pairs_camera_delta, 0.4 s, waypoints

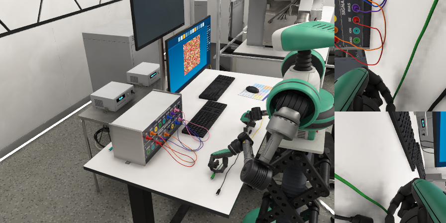R 508 85 1899, 51 49 71, -64 -33 69, 0, tips 18 39 108, 19 53 109, 6 43 74, -10 40 66, -22 39 59. L 233 303 1532, -32 94 -16, 85 20 -49, 0, tips 17 -39 107, 19 -52 108, 7 -44 73, -10 -41 65, -21 -39 59. Base. Camera 1031, -6 -88 -48

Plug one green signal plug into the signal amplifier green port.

R: position x=-1 y=-13 z=-8 rotation rx=+0.0 ry=+0.4 rz=+0.3 thumb thumb_x=+1 thumb_y=+9 thumb_z=-6 index index_x=+2 index_y=-9 index_z=-6 middle middle_x=+0 middle_y=+0 middle_z=-4 ring ring_x=+0 ring_y=+0 ring_z=-4 little little_x=+1 little_y=+1 little_z=-3 | L: position x=-2 y=-14 z=-7 rotation rx=-0.1 ry=-0.1 rz=+0.0 thumb thumb_x=+1 thumb_y=-5 thumb_z=-2 index index_x=+1 index_y=+5 index_z=-2 middle middle_x=+0 middle_y=+0 middle_z=-5 ring ring_x=+0 ring_y=+0 ring_z=-4 little little_x=+1 little_y=+0 little_z=-4 | base forward=+0 left=+0 turn_left=+0.0
